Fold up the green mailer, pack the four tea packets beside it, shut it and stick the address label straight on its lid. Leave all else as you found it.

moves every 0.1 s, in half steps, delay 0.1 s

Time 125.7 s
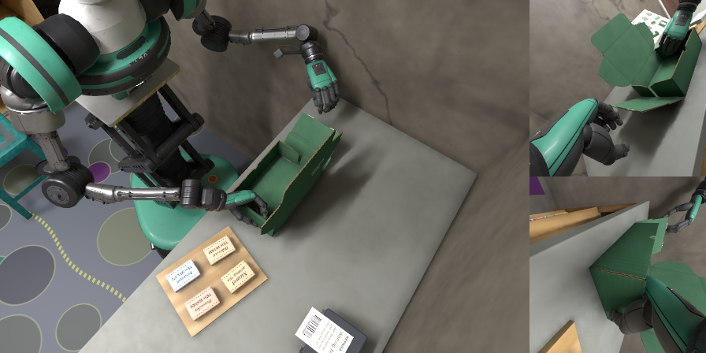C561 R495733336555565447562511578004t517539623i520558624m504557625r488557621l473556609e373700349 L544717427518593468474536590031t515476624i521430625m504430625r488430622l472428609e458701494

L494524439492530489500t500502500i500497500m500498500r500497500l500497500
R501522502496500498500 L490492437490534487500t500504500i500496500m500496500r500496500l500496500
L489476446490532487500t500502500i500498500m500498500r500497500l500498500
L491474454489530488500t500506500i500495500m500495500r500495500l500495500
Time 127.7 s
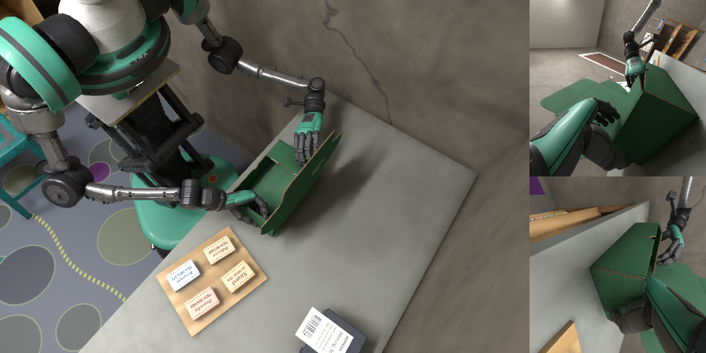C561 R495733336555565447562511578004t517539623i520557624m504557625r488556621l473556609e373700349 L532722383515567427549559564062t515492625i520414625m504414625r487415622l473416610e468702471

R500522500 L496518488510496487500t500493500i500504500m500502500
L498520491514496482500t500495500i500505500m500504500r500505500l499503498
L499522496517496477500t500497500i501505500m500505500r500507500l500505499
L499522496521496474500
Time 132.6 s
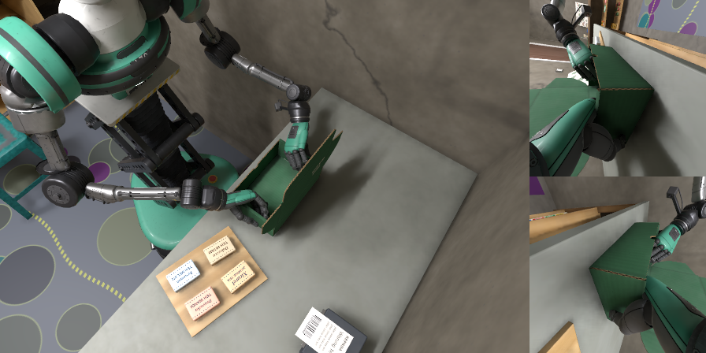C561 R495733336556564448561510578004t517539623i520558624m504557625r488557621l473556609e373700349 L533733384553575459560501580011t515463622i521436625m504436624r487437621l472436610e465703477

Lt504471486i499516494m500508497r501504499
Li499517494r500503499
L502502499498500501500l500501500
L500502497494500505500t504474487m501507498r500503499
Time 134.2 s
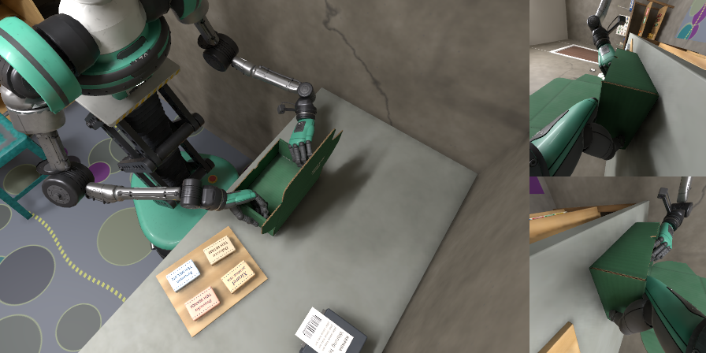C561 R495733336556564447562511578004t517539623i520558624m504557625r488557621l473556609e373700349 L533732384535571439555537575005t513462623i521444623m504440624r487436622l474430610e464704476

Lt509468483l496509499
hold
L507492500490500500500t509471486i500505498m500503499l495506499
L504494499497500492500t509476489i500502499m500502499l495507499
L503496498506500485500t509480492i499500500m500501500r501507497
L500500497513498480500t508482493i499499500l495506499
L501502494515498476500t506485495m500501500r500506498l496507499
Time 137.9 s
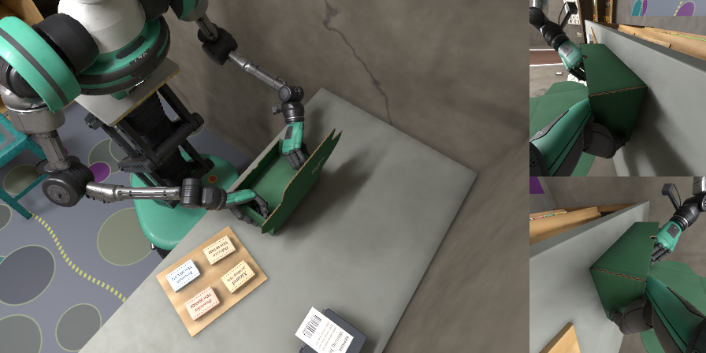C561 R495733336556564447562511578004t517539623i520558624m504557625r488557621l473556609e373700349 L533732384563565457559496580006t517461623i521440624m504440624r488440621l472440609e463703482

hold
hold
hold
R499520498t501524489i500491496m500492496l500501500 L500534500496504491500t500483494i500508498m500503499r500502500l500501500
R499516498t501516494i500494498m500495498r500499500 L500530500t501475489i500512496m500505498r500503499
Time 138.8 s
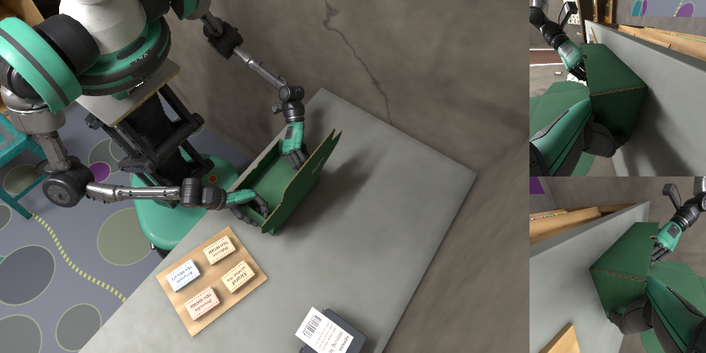C561 R495733336555564447562511578007t517537623i520559624m505558625r488557621l473557609e373700349 L533732384563565457559496581005t517460623i521440625m504440624r488441621l472441609e467701486

R500504500i500501500m500501500r500501500l500501500 L500510500i500499500m500499500r500499500l500498500
R500502500t500498499i500503500m500503499r500504500l500503500 L500506500498500497500t500499500i500501500m500501500r500500499l500499500
R500500500t499489500i500510501m500510500r500509500l500508500 L500502500499500498500t500499499i500500499m500499500r500499499l500499500
R500496500t498492500i500505501m500504500r500505500 L500498500t499501500i500498500m500498500r500497500l500498500
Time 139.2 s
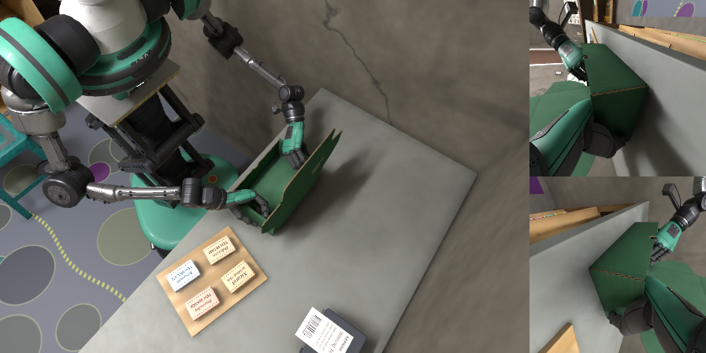C561 R495732336556564447562511578011t517535623i520561624m504560625r487560621l473559609e373700349 L533731384563565458559496581007t518462624i521439625m504440624r488440621l473439609e467701487

R500484500500500497500t498490501i501509501m500507501r500508500l500511500 L500484500499500498500t499511500i500491500m500490500r500491500l500491500
R500468500t499496501i501504500m500503500r500504500 L500466500t498508500i500495500m500496500r500496500l500494500
R499450498t499492501i501509500m500508500r500509500l500511500e503496498 L500448500t498511500i500492500m500493500r500493500l500491500
R499438498t500498500i500503500m500503500r500503500l500504500e508496494 L498438501t499505501i500497501m500498501r500497500l500496500
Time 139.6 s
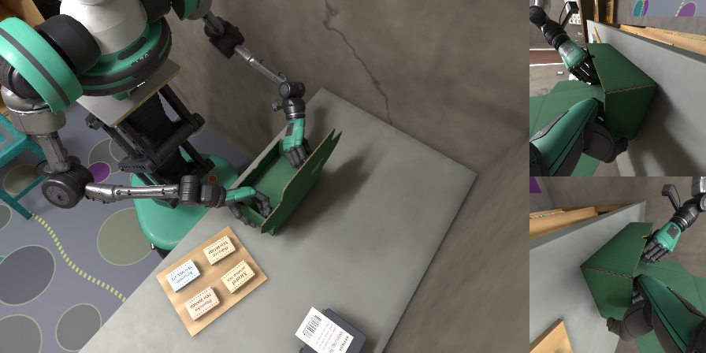C561 R495727336556564447562510578030t515525624i521571625m504568625r487568621l473570609e373700348 L534726384563565457559496581022t516470624i521433625m504433624r488434621l473433609e468700487

R498436501t500493500i500507500m500507500r500507500l500507500e510494490 L500438500t499509501i500492501m500492501r500492500l500492500
R498446501498500501500i500503500e509494488 L500448500t499509501i500493501m500492501r500492500l500492500
R499468498i500502500e507496492 L500470500i500495500m500494500
Ri500499500 L500490500
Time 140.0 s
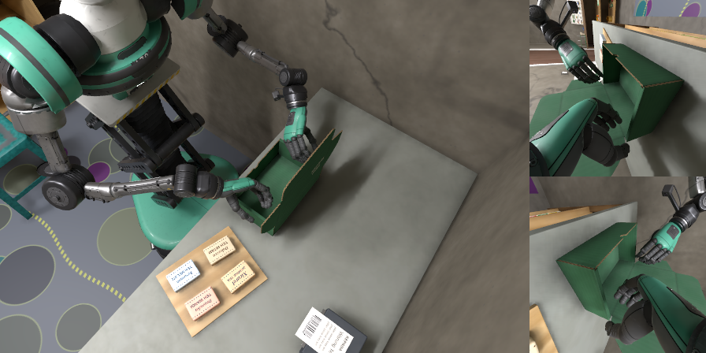C561 R495715336556563447562510578043t515518624i521577625m504576625r487576621l473578609e374699347 L534714384563564457559496581040t515480625i521425626m504425625r488425621l473423609e471699487

hold
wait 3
L498502501
hold
hold
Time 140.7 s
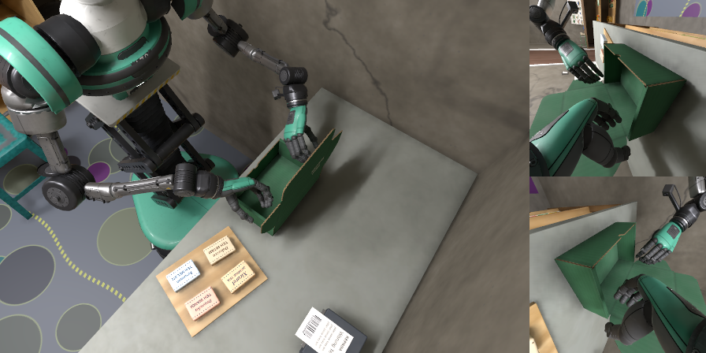C561 R495714336556563447562511578044t515517624i521576625m504576625r487576621l473579609e375699346 L534713384563565457559496581043t515482625i521424626m504424625r488424621l473422609e471699487

hold
R493482498517498500500r500501500 L481500484507498512500
R486462491536498498500t500499500i500501500m500501500l500501500 L462500466515496526500i500501500m500501500
R478444484550500497500 L442498446521494537500
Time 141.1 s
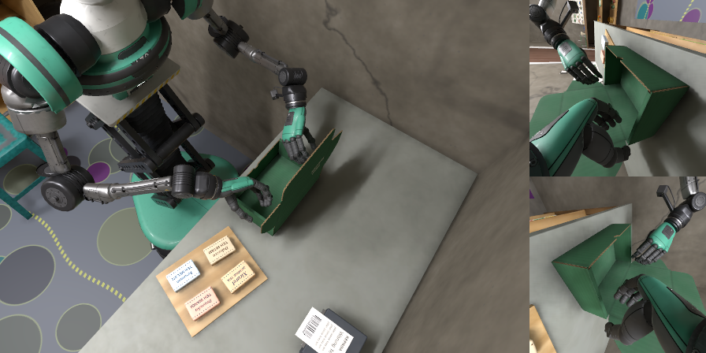C561 R494712336557567453561504579044t515517624i521576625m504576625r487577621l473579609e374698345 L531714382559570460559497581043t515482625i521424626m504424625r488424621l473422609e472699486

R474438482559500498500r500501500 L430502438524494545500i500500499m500499500
R472434483563498497500 L434514439523494543500i500499500m500499500
R474436482563498497500t500499500i500501500m500501500r500501500l500501500e505496496 L448532451519496536500t500502500i500497500m500498500r500498500l500498500
R484436479562498499500r500501500 L469550473511498522500m500498500
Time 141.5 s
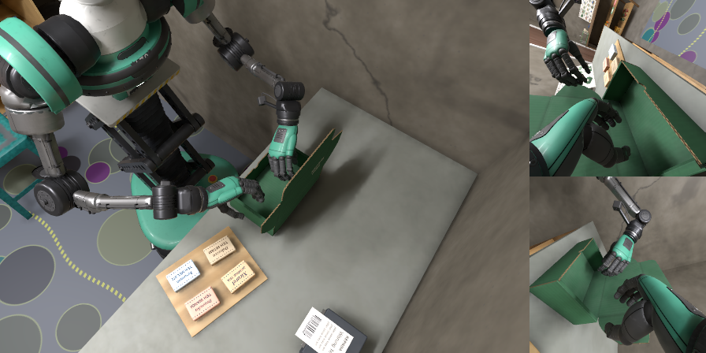C561 R489699333559580485561468573046t515517624i521577625m504577625r487578621l473579609e373696341 L516717370536590475556501583043t515482625i521424625m504424625r488424621l473422609e477698471

R496436478563498500500t500498500i500502500m500502500r500502500l500503500 L488564491t500502500i500498500m500498500r500498500l500498500
R515440474562498506500t500498500l500502500 L497568500500500503500t500503500i500497500m500497500r500497500l500497500
R533442467561498511500t500497500i500503500m500502500r500503500l500502500 L498564501i500498500
R545444463562496513500m500502500l500502500 L501552502e483510500
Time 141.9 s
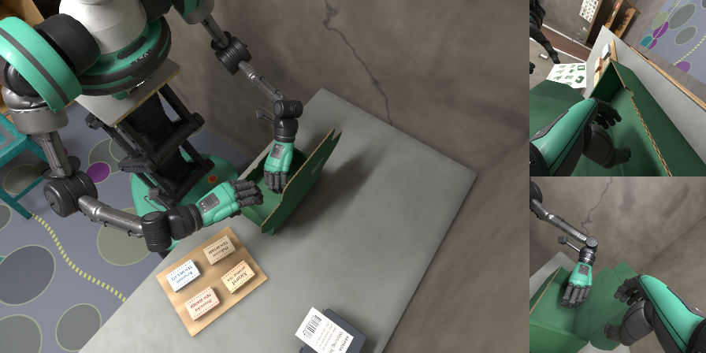C561 R489686330557579524561440551049t515515624i521579625m504579625r487579621l473582609e380694340 L513730368530593479555502583049t515485625i521421625m504421625r488421621l473418609e475699467

R551446461561496514500t500498500i500502500m500502500r500502500 L501540502
R552446463561496514500t500497500i500502500m500503500r500502500l500503500 L500526500
R553452467558496514500i500502500r500502500 L501532504
R558474487547498512500i500502500m500502500r500502500l500502500 L502532503t501500500
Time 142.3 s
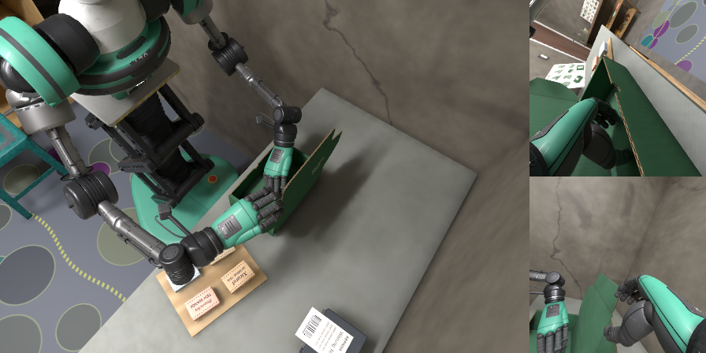C561 R499673323548564560567429522055t515512624i521581625m504582625r487582621l473585609e397686335 L513735367530592476555503583051t514487625i519421625m504420625r488420621l473417609e472700467

R558498511533498507500 Lt502500500i502498501
R550522533517500502500t500499500
R541534544e508516521 Lt503499500i503497501
R536540548498502497500e494516512
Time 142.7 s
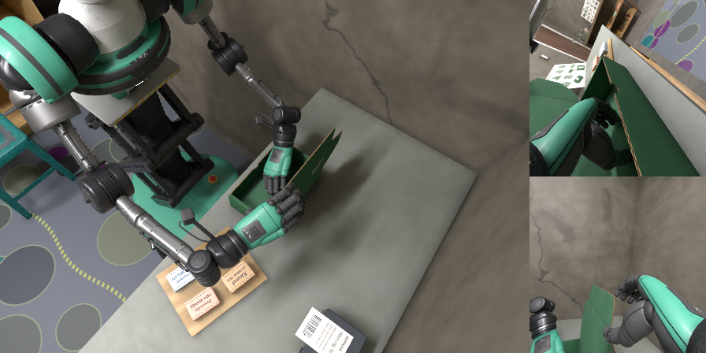C561 R510673328545552573569428508058t515511624i521583625m504583625r487583621l473586609e408681337 L513735367530592476555504583051t513487624i519421625m504420625r488420621l473417609e472700467

R532538546495500494500e492512506 Lt504499500
R519526528488500484500e493512508 Li504497501
R507510512479502473500e493512510 Lt504499500
R501502504476502468500e490510507 Li504496501
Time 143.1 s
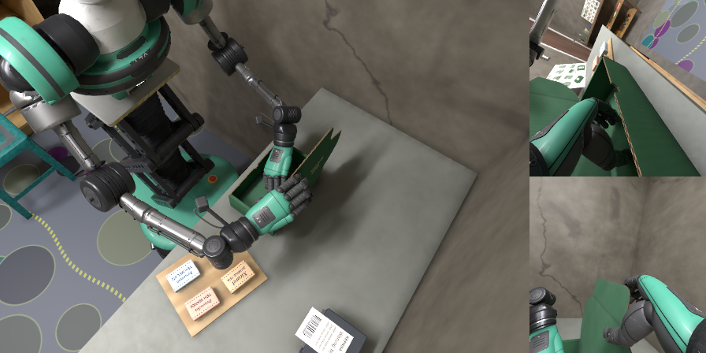C561 R514679336550553569563423513058t515510624i521583625m504583625r487583621l473586609e407684339 L513735367530592476555504583051t514487624i520421625m504420625r488420621l473417609e472701467

R497502502476500468500t500501500i500499500r500499500l500499500e487508500 Lt504499501i504496502
R494504502477500467500m500499500
R494504502477500467500t499503500i500498500m500498500r500498500l500498500 Lt504499501
R495506504476500468500t499507500i500496500 Li504495501
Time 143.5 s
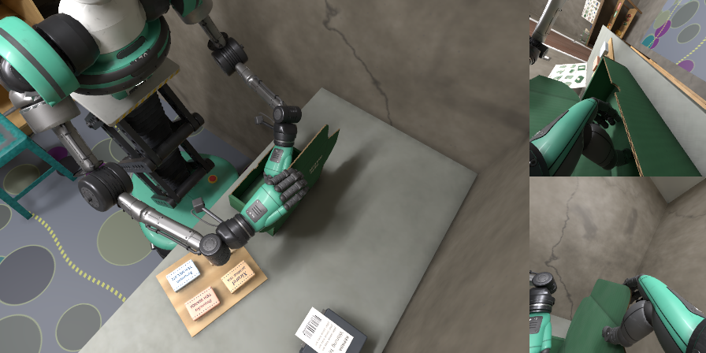C561 R513679337563551559543414528058t517511624i521583625m504583625r487583621l473585609e405686340 L513735367530592475555504583051t514487624i521421626m504420625r488420621l473417609e472700467

R492506503476500468500t498515499i500492500m500496500r500498500l500497500 Lt504499500
R492508503476500468500t498525496i500486499m500494499r500498500e490510507
R492508503476500465500t497533492i501482498m500492498r500497500l500497500e488508501
R493512500476500465500t496526493i501483498m500491498e491506502
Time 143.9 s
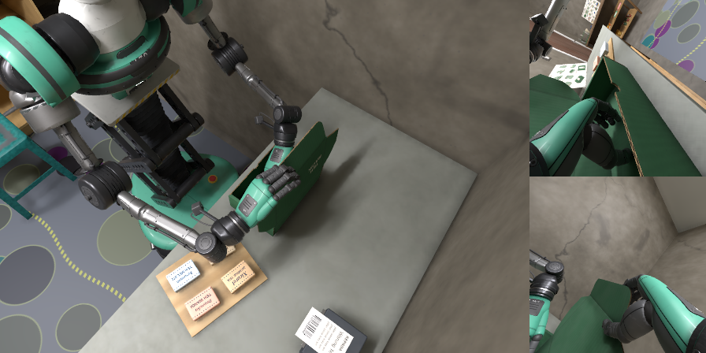C561 R511679339574545550523413544038t522525623i520577625m504577625r487581621l473582609e403689342 L513735367530592475555505583051t515486624i521421626m504420625r488420621l473417609e472700467

R493514500475498467500t495513496r500495500l500494500e496506505 Lt504500500i504495500
R494514499475498467500t495503500i501493500m500498501l500496500e494504499
R494516499476500465500t494491502i501499500m500502501e492502496
R496520498477500467500t494484503i501502501m500504502 L500532503507500500500i504495501
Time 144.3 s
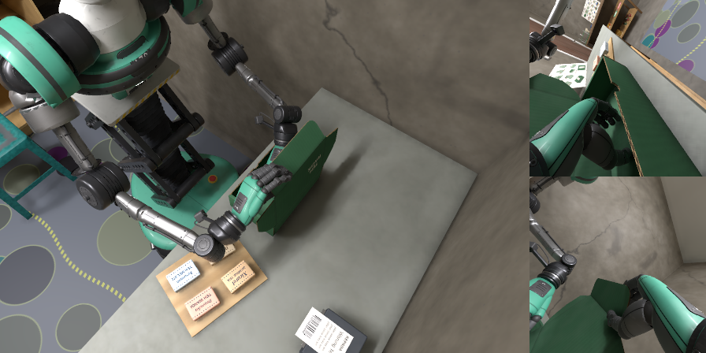C561 R509680340584534543502420560022t521535621i520572625m504571624r487576621l473577609e401690343 L513735367530592476555504583051t515486624i521420625m504420625r488420621l473417609e472701467

R496524498476500468500t494485503i501500501m500502501r500498500l500498500
R498530497476500468500t493485503
R499536496477498470500t494490502i501500500m500497500r500498500l500497500 Lt505501501
R502542493483498480500t496497501i501497499m500499500r500497500l500497500
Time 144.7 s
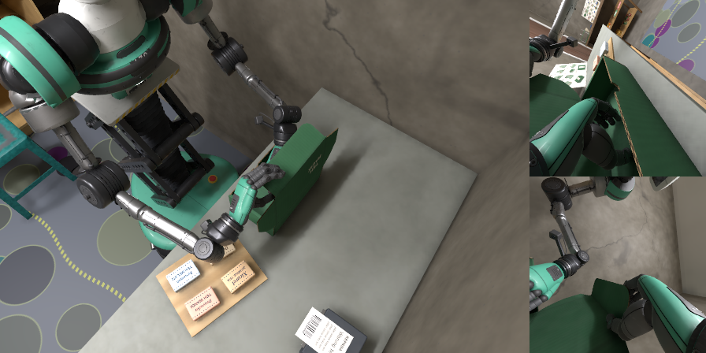C561 R508683340591519537484433573029t519530623i520574626m504573625r487574621l473575609e401691344 L513735367530592475555504583051t515486624i521420625m504420625r488420621l473417609e472700467

R506544491t498506499i501492498m500497499r500494500l500495500
R507542490504500509500t500516495i501485497m500495498
R509538488513500520500t501523491i501479496m500492498
R507526490510498517500t501518493i501480496m500494499
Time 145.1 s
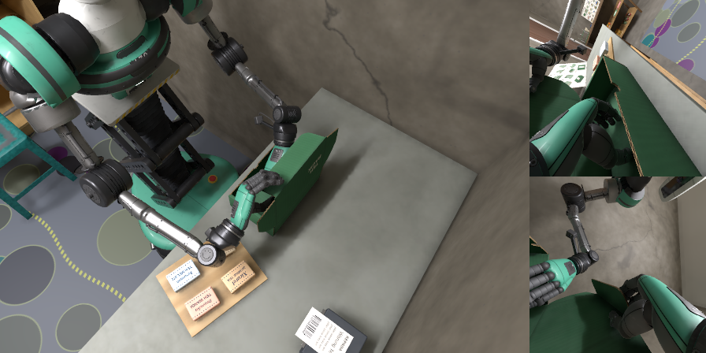C561 R508690340591518537482435574017t517540620i520575625m504570624r487568621l472570609e402691345 L513735367530592476555504584051t515486625i521420625m504420625r488420621l473417609e472700467

Rt500508497m500494499r500497500l500497500 Lt505502500
Rt497473508i501499501m500500502r500501500l500501500
Rt497468508l500501500 Li504494501
Rt498470506
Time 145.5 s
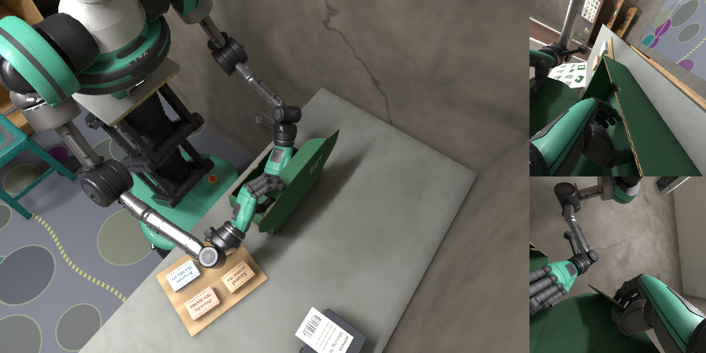C561 R508691339590520538484432572015t516539622i521569626m504568625r487567621l472569609e403691345 L513735367530592476555504583051t515486624i521420625m504420625r488420621l473417609e472700467

Rt500492501
R505502496500500500500i500496499m500499499 L503502498500500500500
Rt499503500i500495499
R503504498m500500499 Lt503501500
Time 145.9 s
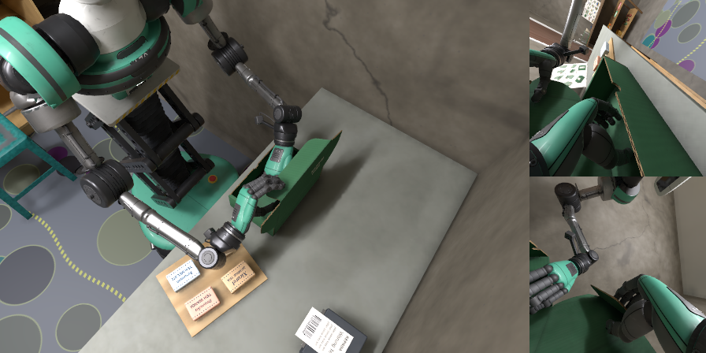C561 R508691339590520538484432572032t515522625i521571626m504568626r487569621l472570609e403691345 L513734367530592475555505583054t518487625i524416626m504420625r488419621l473417609e472700467

Rt500503500i500494499 Li497503500
Lt499500500i498504499
Ri500493498 Lt499500500i497498499
R503508498501500504500 L501516502503500500500t498489499i498501499m500503499
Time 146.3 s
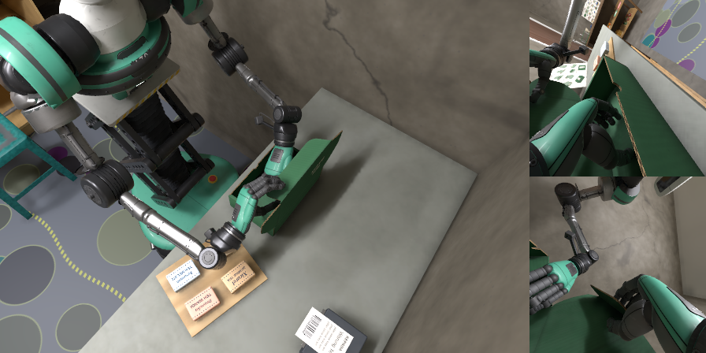C561 R508691339590520538484433572029t515525625i521570626m504568625r487569621l472570609e403691345 L513734367530592475555504583053t518488624i523418626m504420625r488419621l473417609e472700467

R505512496502502509500 L501532504506502501500t499481497i498505499m500505499
L502534506i499508500
R504510495i500494499 L504534505t501488498m500502500
R505510494 L505532504506500501500t502500501m500499501
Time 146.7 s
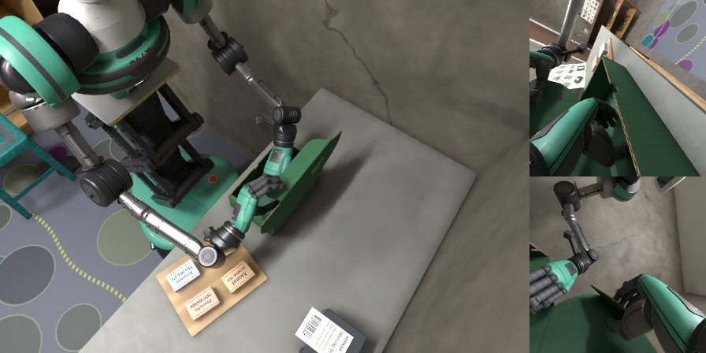C561 R508692339590522538486432572029t515525625i521569625m504568625r487569621l472570609e403691345 L513735367530592475556504583038t514473622i519416624m504424624r488419621l473417609e472700467

Ri500493499 Lt501506502i502506501m500498501
Lt501508502i502504501m500497501
Lt501509502
R497498492496500498500t500498500i500495498m500502500r500502500l500503500 Lt501510502
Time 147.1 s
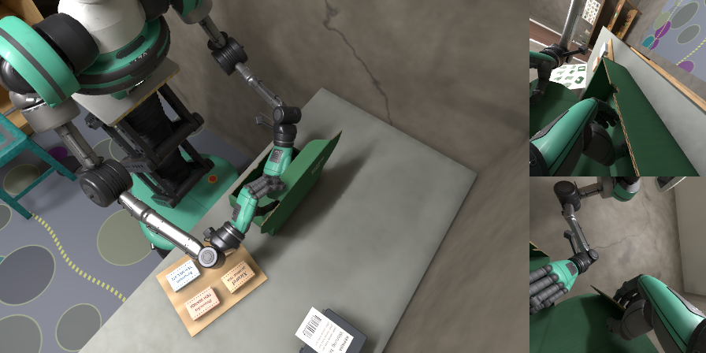C561 R508692339590522538487432572029t515525625i521569626m504569625r487569621l472570609e403691345 L512735367529592475556505583038t514473623i519417625m504422625r488419621l473417609e472700467

R484484489490498490500 Lt501511502i502502501m500499500
R470472483489498488500t500496499i500499498m500504500r500504500l500504500
R459466479494498492500t500497500i500501499l500503500
R447466473504502505500t500497500i499502500r500503500 Lt501511501i502501500
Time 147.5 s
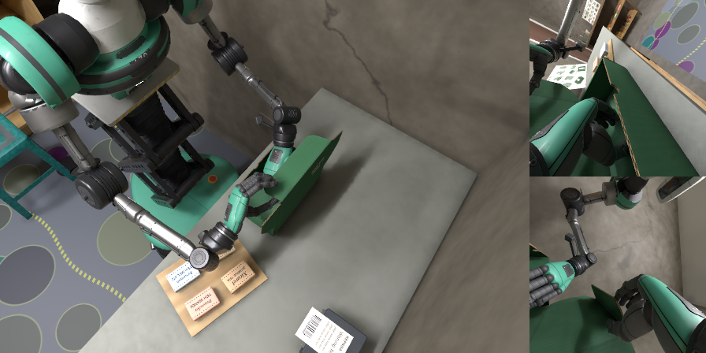C561 R503687337591518537482438576032t515523624i521568624m504572625r487572621l472574609e400692344 L512735367529592475556505583040t514475623i519418625m504421625r488419621l473417609e472700467

R437470463515508524500i499502500m500501500
R443482461522514539500t500501500i500501501m500499500r500499500l500499500
R461502469525522546500i500501501e420508490
R478520474526530548500i501501501r500496500l500496500e424506492
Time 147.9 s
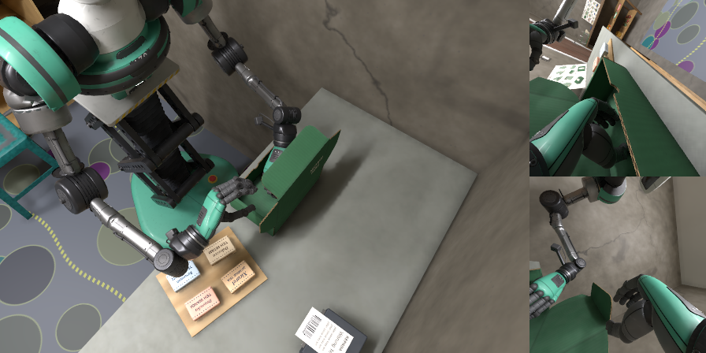C561 R490682329589532532501428569035t515521624i521570625m504572625r487573621l472575609e386695342 L512735367529592475556505583043t513478623i519418625m504421625r488419621l473417609e472700467

R488528477525532549500t501509499i500498500m500498500
R492528476523532548500t500502500i500499500r500498500l500498500 Lm500499500
R492528473523532548500t500504500i500496500m500495500r500497500l500497500
R496530468523532548500t500503500i500496500m500495500r500495500l500495500
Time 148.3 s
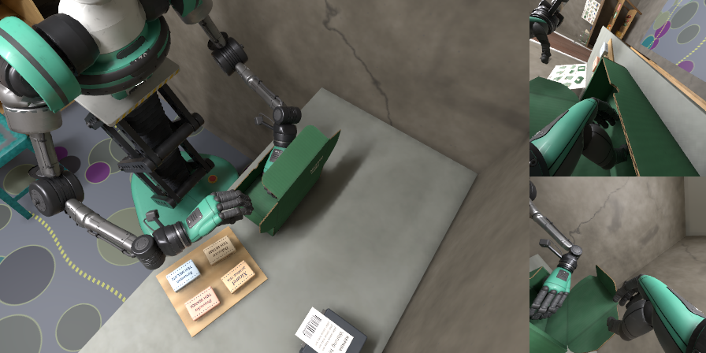C561 R486688324579557520542425551029t515526624i521569625m504570625r487570621l472572609e371695340 L513735367529592475556505583046t513480623i519417624m504420625r488419621l473417609e472700467

R508532461522530546500i500496500m500495500l500495500
R527530449517524540500t500504500i500496500m500495500r500495500l500495500
R543528440511518532500t500503500i500496500m500495500r500495500l500495500
R555526441508514524500t500503500i500496500m500495500r500495500l500495500
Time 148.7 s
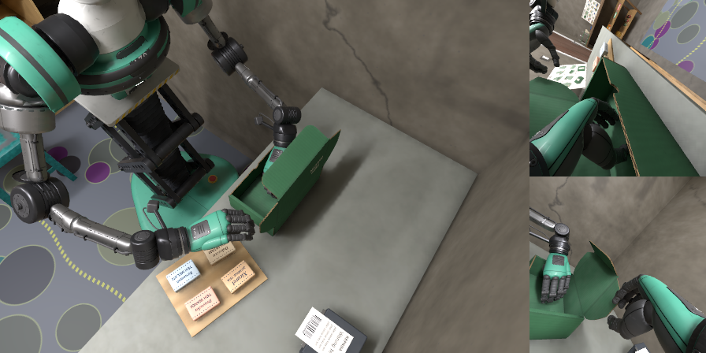C561 R487695315562577515572437529020t515530624i521564625m504564625r487564621l472566609e367688332 L513735367529592475556505583046t513480623i519417624m504420625r488419621l473417609e472700467

R564522452507510520500t500503500i500496500m500495500r500496500l500496500 Li502501501
R568516477502506513500t500504500i500496500r500497500l500497500
R569508505i500496500
R562504526501502502500t500507498i500496499m500498499
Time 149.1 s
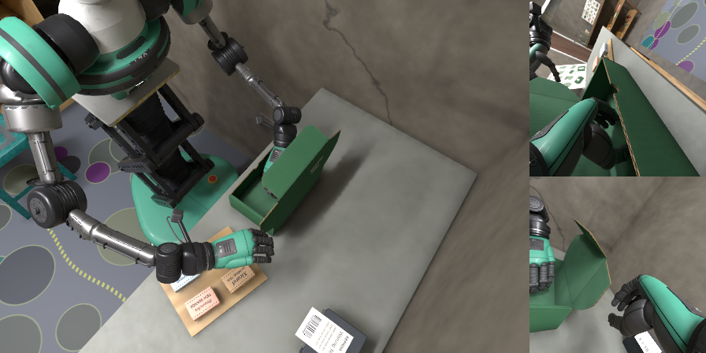C561 R499699307553583515580445522011t516534624i521560625m504558625r487559621l472561609e381684328 L513735367529592475556505583046t513480623i519417625m504420625r488419621l473417609e472700467

R548504534500504500500t499501500i500499500m500499500
R524506535500508500500t500505498i500497499m500498499
R491508534500512500500t501511496i500494498m500497499e461510502
R468512534500516503500t500498501i500502501m500502501r500501500l500501500
